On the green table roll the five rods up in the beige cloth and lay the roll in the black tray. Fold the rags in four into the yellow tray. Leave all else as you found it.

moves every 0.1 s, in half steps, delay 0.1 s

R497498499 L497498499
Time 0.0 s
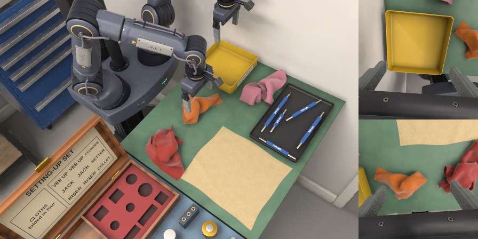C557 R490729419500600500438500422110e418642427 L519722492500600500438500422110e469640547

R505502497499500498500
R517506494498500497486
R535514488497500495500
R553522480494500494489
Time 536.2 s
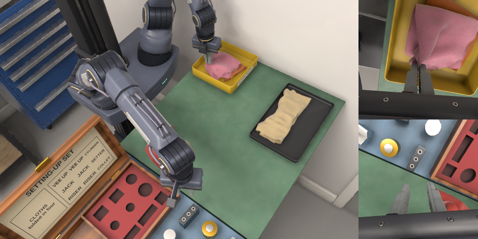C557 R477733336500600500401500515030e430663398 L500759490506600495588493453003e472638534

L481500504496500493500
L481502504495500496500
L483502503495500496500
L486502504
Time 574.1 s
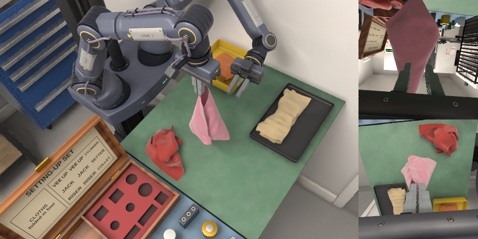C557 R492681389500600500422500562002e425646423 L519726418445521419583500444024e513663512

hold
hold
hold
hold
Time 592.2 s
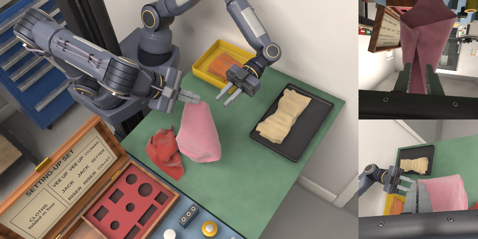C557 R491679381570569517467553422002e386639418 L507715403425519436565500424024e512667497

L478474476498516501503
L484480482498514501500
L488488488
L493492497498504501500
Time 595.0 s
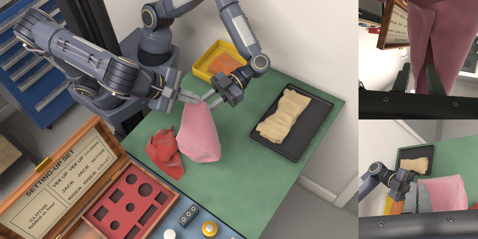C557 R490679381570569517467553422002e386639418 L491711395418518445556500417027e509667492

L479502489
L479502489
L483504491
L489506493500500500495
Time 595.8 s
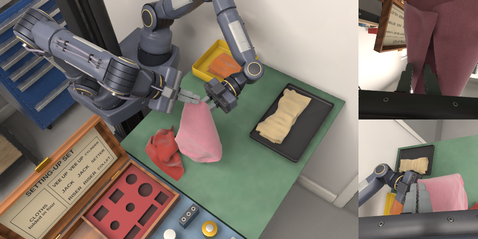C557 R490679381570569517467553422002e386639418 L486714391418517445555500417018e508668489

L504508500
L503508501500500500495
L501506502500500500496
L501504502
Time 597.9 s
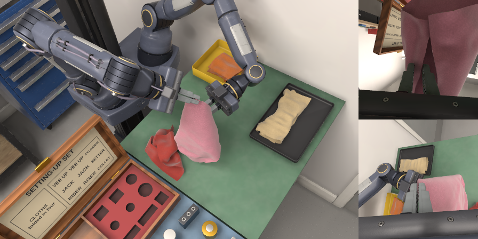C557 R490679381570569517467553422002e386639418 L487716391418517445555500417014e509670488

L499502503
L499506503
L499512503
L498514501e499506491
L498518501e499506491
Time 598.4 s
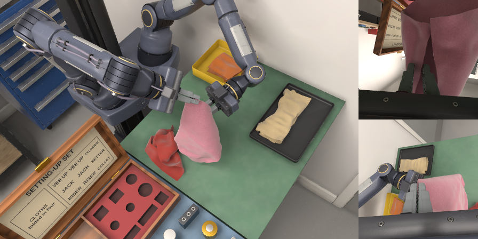C557 R490679381570569517467553422002e386639418 L487718391418517445555500417014e509670487

L497520502
L499520503
L502518503
L502518503
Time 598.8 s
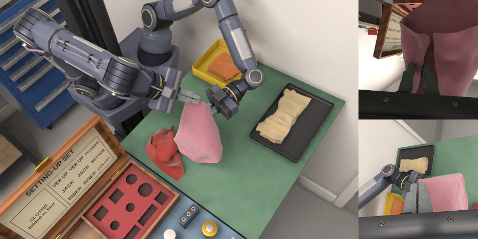C557 R490679381570569517467553422002e386639418 L487722391418517445555500417014e510672486

L503520505
L504520507
L506520506
L504518507
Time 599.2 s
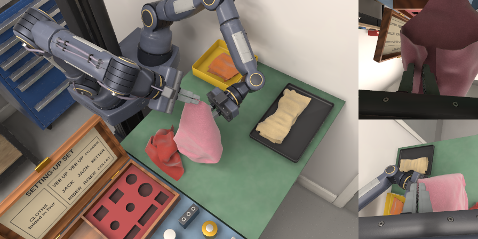C557 R490679381570569517467553422002e386639418 L488726392418517445555500417014e511674485

L503518505
L503518505
L505516504
L505512504
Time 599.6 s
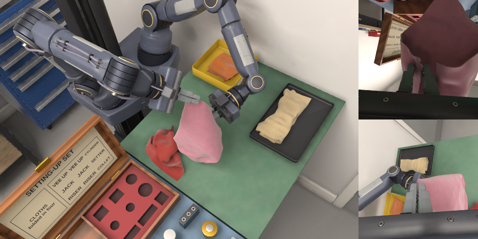C557 R490679381570569517467553422002e386639418 L489730392418517446555500417014e513677485

L502508503
hold
hold
hold
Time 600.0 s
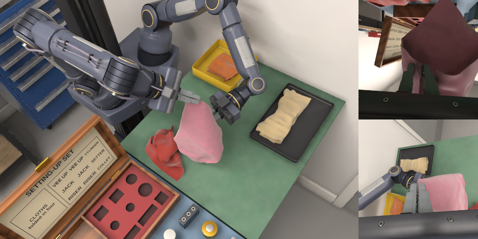C557 R490679381570569517467553422002e386639418 L490732393418517445555500417014e513677484

hold
hold
L499498503
hold
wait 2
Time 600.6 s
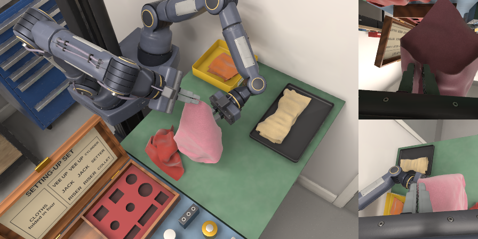C557 R490679381570569517467553422002e386639418 L490732393418517445555500417014e513677484

L498498501500500500493
L498498501500500500493
L499498503500500500493
hold
L499498503500500500495
hold
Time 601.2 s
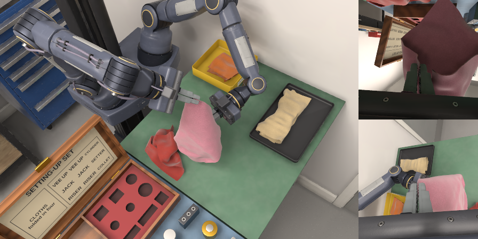C557 R490679381570569517467553422002e386639418 L490732393418517445555500417002e513677485

hold
hold
R498498501501504502500 L503496505501498497500
R497498499505510504500 L508494509504498495500
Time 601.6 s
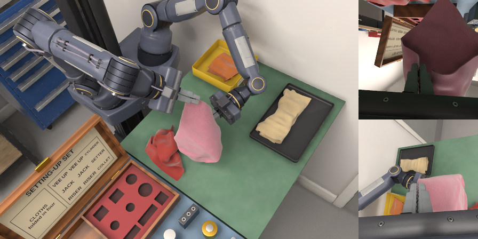C557 R490679381570569517467553422002e386639418 L490732393418518445555500417002e513677485

R496498498507518508500 L515488517508498490500
R497500495509524511500 L522482522511496487500
R499500494508526514500 L526480524514494485500
R498500492509528515500 L527480526516494483500
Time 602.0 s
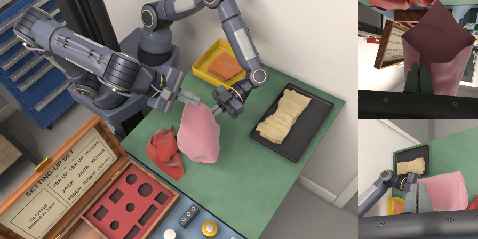C557 R490680379567574511451554432002e387639419 L494729396422529444558502419002e510670488

R498500492511530514500 L527480526516496483500
R498502492511532514500 L528478527516496483500
R500502496511530514500 L527478526514494485500
R500502496509530515500 L527478526514494485500
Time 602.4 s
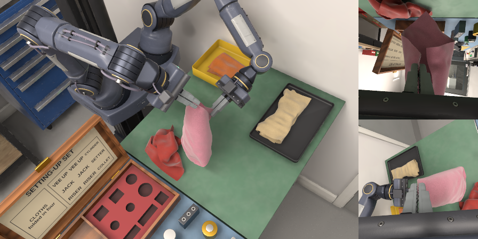C557 R490680378561579504434553446002e388639419 L500726401427542446561503421002e507665491

R498504497509530515500 L529480525516494483500
R501508497509530515500 L530480526516496483500
R499510498511530514500 L527480526516496483500
R499510498511530514500 L527480526516494483500
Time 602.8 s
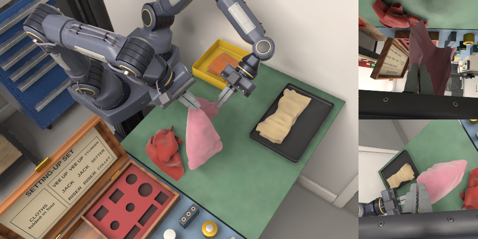C557 R490682376551586497418548468002e394638420 L507721406436557449565505424002e502658495

R500510500511528514500 L527478526516494483500
R503512501511530514500 L528478527515494482500
R504514502509530515500 L529480525514494485500
R503516505509530515500e541504513 L527480526514494485500
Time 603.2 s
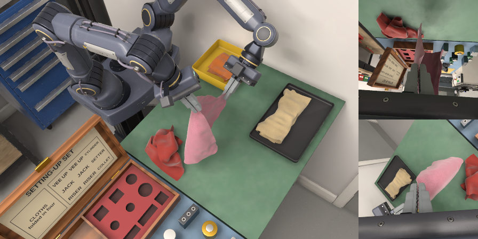C557 R491684376542590495410541487002e399639421 L512718411444568452568504427002e498654497

R503518505511528514500 L527480526516496483500
R504518507510528513500 L527478526515496482500
R503520505511530514500 L529480525516494483500
R505522509509530515500 L527480526516494483500
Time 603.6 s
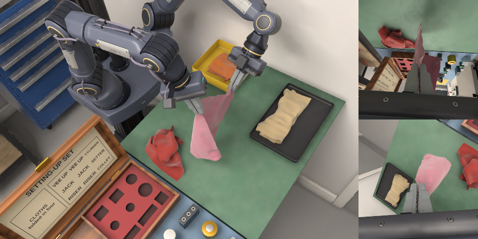C557 R492688377532595494406532509002e406640423 L518714415454578458571504430002e495652498

R506524510509530515500 L527480526516494483500
R507524512511530514500 L527478526516494483500
R507526512511530514500 L527478526514494485500
R510528513511530514500 L527480526516496483500
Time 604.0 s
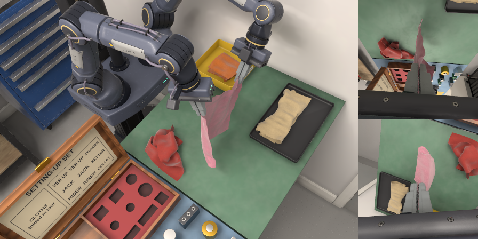C557 R494694379519598496408519534002e417642424 L525709421466588466575503434002e491649498

R508528514511528514500 L527480526516496483500
R508528514511530514500 L527480526516494483500
R508528514510528513500 L525480522514494485500
R509526515508526514500 L525482522512496486500
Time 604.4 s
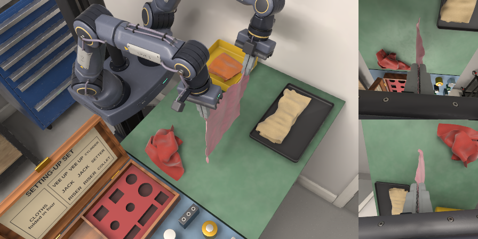C557 R496699381509600500415508551002e423645424 L530706425476594474577502436002e490649498

R504520511506520510500 L518486517509496488500
R502514508504514507500 L512490512506496491500
R500506504 L504494507504498495500
R499500503
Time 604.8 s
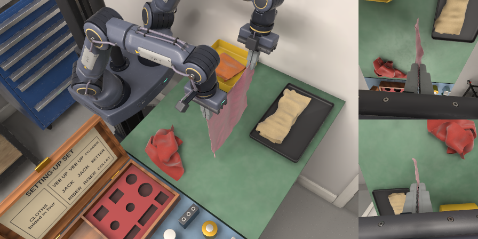C557 R497703383503600503421500562002e430648424 L534703428484597479579500438002e488648497

hold
hold
R498498501500502500500
hold
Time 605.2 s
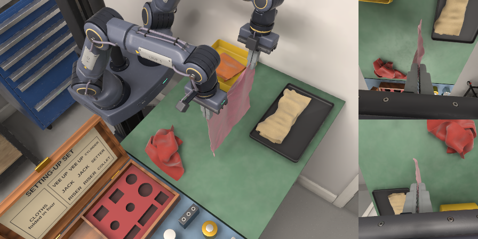C557 R497703383503600503421500562002e429648424 L534703428484597480579500438002e488648497

L496500500
hold
hold
hold
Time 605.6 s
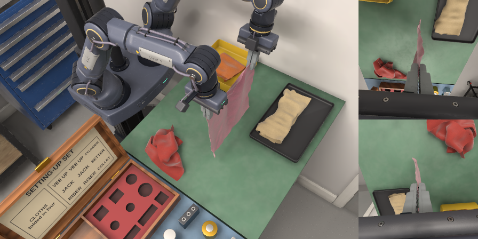C557 R497703383503600503422500562002e430648424 L533704428484597480579500438002e488648497

hold
L498498501
hold
L498498501
hold
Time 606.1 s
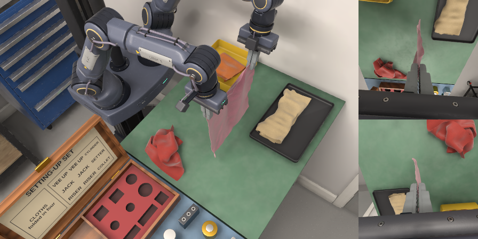C557 R497703383503600503422500562002e430648424 L533703428484597480579500438002e488648497

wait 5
R503502498 L504502500
R510508497 L512506497
R522514494 L522514494
R532520490 L530518491
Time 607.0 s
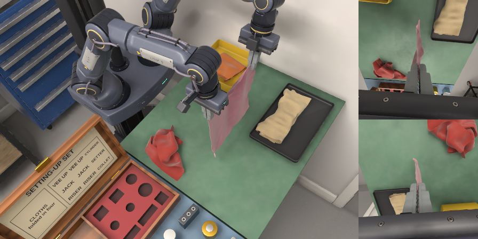C557 R499704382503600503422500562002e432650423 L535704428484597480579500438002e490650495

R532526490 L530524491
R524530493 L524528493
R505532501 L507530503
R492534510 L493534511
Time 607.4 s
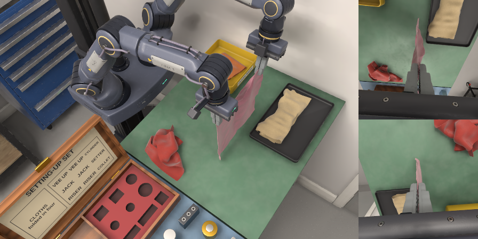C557 R505709381503600504422500562002e437654422 L541709426484597480579500438002e493653492

R477534521 L479534520
R471532525 L470532523
R466530525 L466530525
R466530525 L467530527
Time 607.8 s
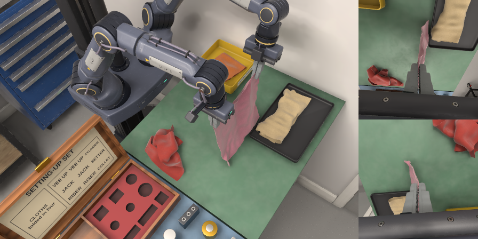C557 R502716384503600503422500562002e433651424 L538716429484597480579500438002e491650496

R467532527 L467532527
R467534527 L466532525
R468534524 L468534524
R467536522 L469536526
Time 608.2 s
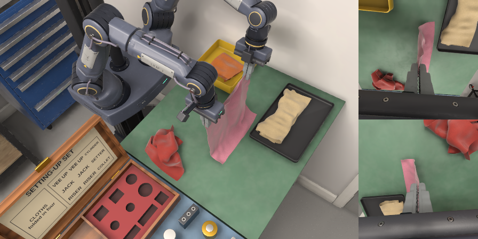C557 R495723389503600503422500562002e428647427 L531723434484597479579499438002e488646501

R470534523 L471534525
R468534524 L470534523
R469534526 L468534524
R468536524 L468536524
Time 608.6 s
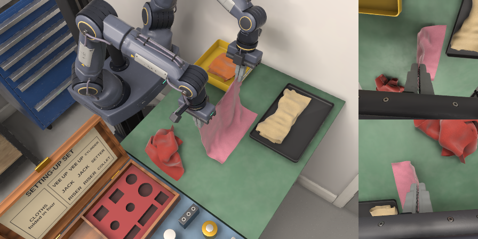C557 R489731393503600503422500562002e424644429 L525731439484597479579500438002e485644505

R468536524 L469534526
R470534523 L469536526
R468536524 L469536526
R468534524 L470534523
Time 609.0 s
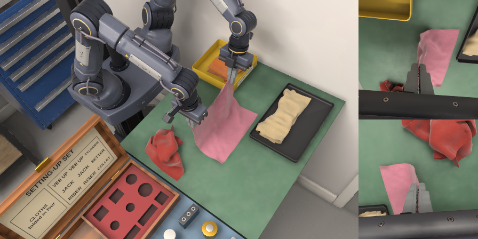C557 R483738398503600503422500562002e421642430 L519738444484597480579500438002e484643508

R470534523 L470534523
R473528521e498498508 L473530521
R478524518e500498507 L478524518
R484516512e500500504 L484514512
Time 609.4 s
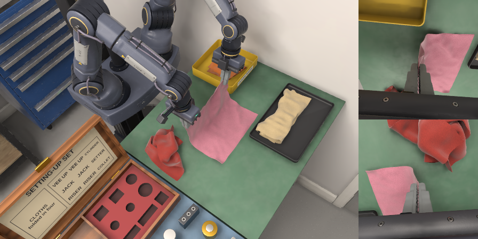C557 R477745403503600503422500562002e419641431 L513745448484597480579500438002e483642510

L490506506
R497500502
hold
hold
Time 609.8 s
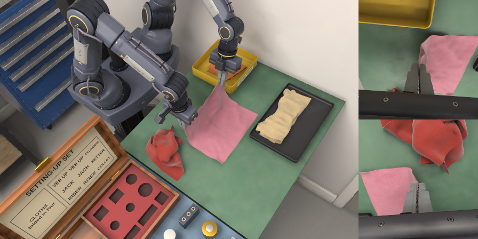C557 R476748404503600503422500562002e419641432 L512748450484597480579500438002e483642511

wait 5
R502500499 L503500498
R508500493503498501500 L509500495501500502500
R518502487 L515502491502498503500
R524504481501498502500 L522502487
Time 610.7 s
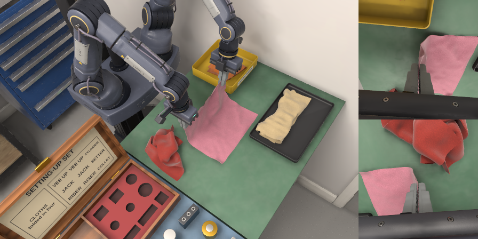C557 R477748403503600504421499562002e421642431 L513748449484597480579501438002e484643509

R529506478502498503500 L526504484502496503500
R531504479502496503500 L527504483
R530506477502496503500 L527506483502496503500
R529506478502498503500 L527506483502498503500
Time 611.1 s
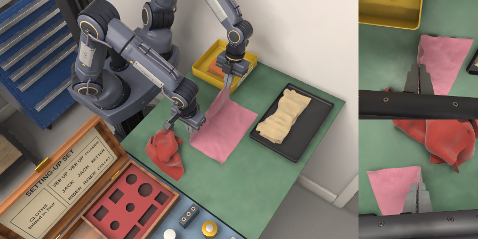C557 R483749399500600506420497560002e428646428 L519749446482597481580503440002e488646503

R529510478504500502500 L526510482503498505500
R529514478505500504500 L528514481505498504500
R529518478503500505500 L528518481505498504500
R528520481503498505500 L529518482503500505500
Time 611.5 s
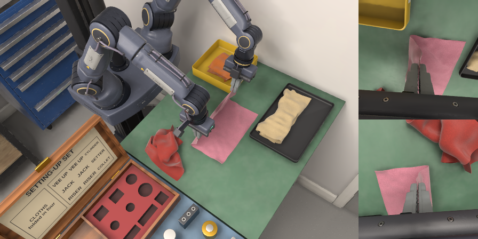C557 R488751394498600508420493560002e434650425 L524751442479596483580507441002e491649499

R526520482503500505500 L528520481503500505500
R525522480506500506500 L528520481503500505500
R525522480506500506500 L526522482504500507500
R524524481506500506500 L526524484504500507500
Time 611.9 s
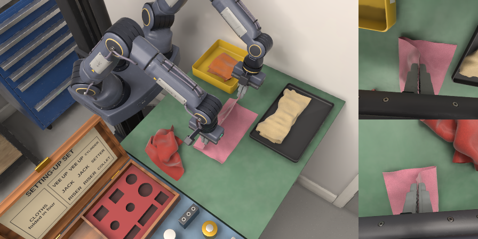C557 R494755390493599511420488559002e441658422 L530755438475596486580512441002e497656492

R523526484504500507500 L524526486506500506500
R521528485504500507500 L521528485506500506500
R521528485505500509500 L521528485507500508500
R518528484507500508500 L520528486505500509500
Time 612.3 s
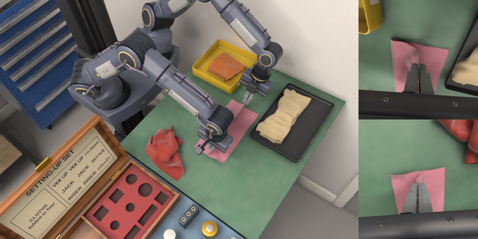C557 R500761387489598515421482558002e449667417 L535761435471595490579518442002e502664486

R516528488507500508500 L516526488504500507500
R513526490504500507500 L513526490504500507500
R511522491503500505500 L510522494504498507500
R508520493503500505500 L509520495504498507500
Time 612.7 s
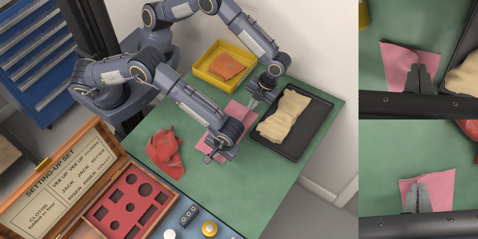C557 R503767384483597519422475557002e454677413 L539767432466594493578524442002e507673481

R506518494503500505500 L507518496505500504500
R505516497503500505500 L507516496505502504500
R503512498 L503512498
R502508499504500502500 L502508499501500502500
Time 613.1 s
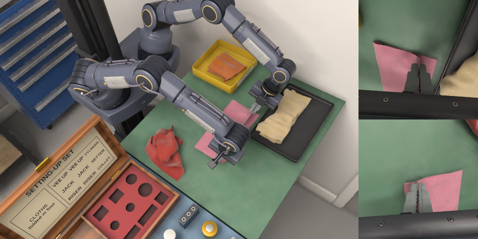C557 R505771382479596521423471557002e457684411 L541771431462592496577530443002e510680478

hold
L500500500
hold
hold
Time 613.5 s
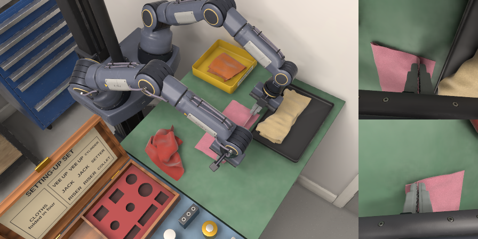C557 R506772382478595523423469556002e458687410 L542772430461592497577530444002e511682477

hold
R498500501498500501510 L498498501500500500510
R498500501498500501506 L498498501500500500506
R498498501500500500500
hold
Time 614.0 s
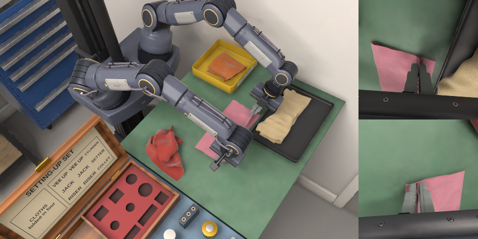C557 R506772382478595522423469556012e458687410 L542772430461592497577531444002e511682477

hold
hold
R497500502500500500506 L497498502500500500506
hold
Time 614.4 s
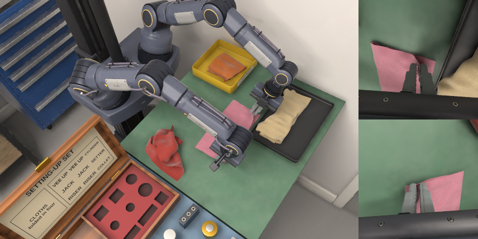C557 R506772382478595522423469556006e458687410 L542772430461592497577531444006e511682477

L498498501
hold
hold
hold
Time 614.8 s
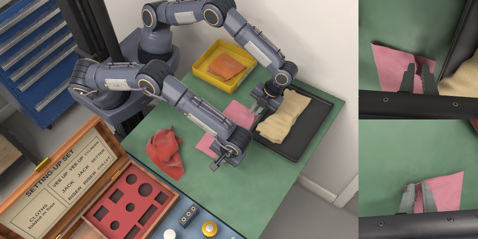C557 R506772382478595522423469556012e458687410 L542772430461592497577531444012e511682477

R498498501499500498504 L498498501500500500504
R499496498 L500496500499500498500
R501492497498500497500 L502494499498500497500
R503488493496500493500 L505488497496500493500
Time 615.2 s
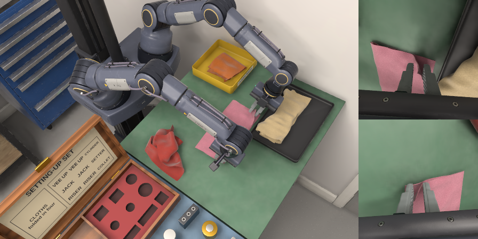C557 R506772382479595522423470556016e458686410 L542772430461592496577530444016e511682477

R506482491491500489500 L507482496494500490500
R506474491490502487500 L509476495492504486500
R505468492490502487504 L507474496491510485503
R500460493490502487500 L506468499491516482500
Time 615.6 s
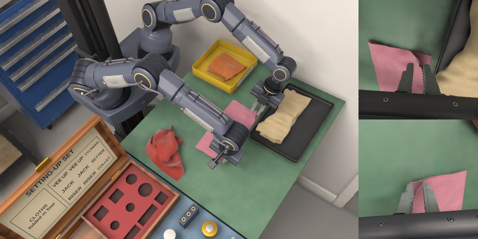C557 R507768380486598517422478558016e456681411 L544768429468595493578521441016e509678479

R499452494489502486500 L503462501490522480500
R492450491489500486500 L499460503493526481500
R486452480491498489507 L498462501494528483505
R475458466493492492500 L497472502496528486500
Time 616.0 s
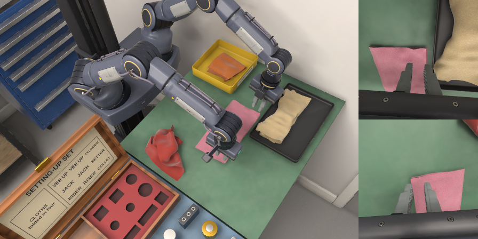C557 R506758377496600509420491560024e449669414 L545760429481598491567507426024e504668482

R468462454495486496500 L494482506496530489500
R459464448498482497500 L489490509498532492500
R457464444496480498500 L489492509499534494504
R457466444496480498500 L488494507500534496500
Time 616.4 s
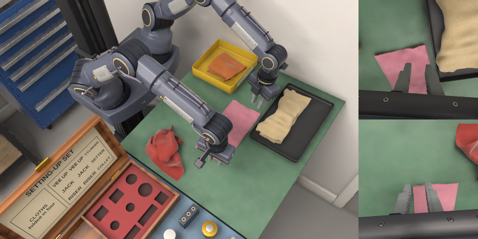C557 R499751367498600506414495550024e443665411 L543758430485599493550501413028e502665484

R460468445497480499503 L489496509500534496500
R460466445497480499500 L487496510500534496500
R457466444496480498500 L487496510499534494505
R457466444496480498500 L488496512499534494500
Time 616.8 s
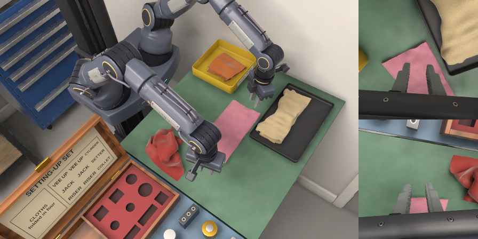C557 R492745357498600504408497539024e439663407 L541757432487599496530500405033e501663485

R458468446497480499500 L489494509500534496500
R457466444497480499500 L490496511500534496500
R457468444497480499500 L489496509500534496504
R460468449496482498500 L487496510499532494500
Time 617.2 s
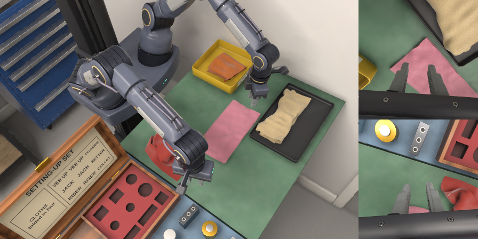C557 R482738344499600501403499524027e432662401 L539757434490599498503498400037e500661488

R466472455496484498504 L489494509499532494500
R474480469497488499500 L490494511500534496500
R484488482500492500500 L490496511500534496504
R493494492 L490496511500534496500
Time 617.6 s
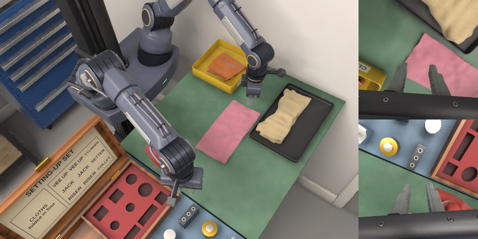C557 R477734337500600500401500515027e429662398 L537756435493600499482498402041e499659489

L490496511499534494500
R499498503 L487496510499534494500
L487496510500534496500
L489494509500532496500
